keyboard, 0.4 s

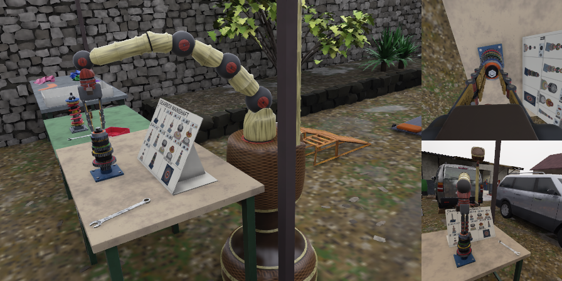R -531 432 1455, 1 100 0, 92 -1 38, 34. Base. Camera 670, -3 35 94, 100 7 0

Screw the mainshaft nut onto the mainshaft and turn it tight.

> a1 r21
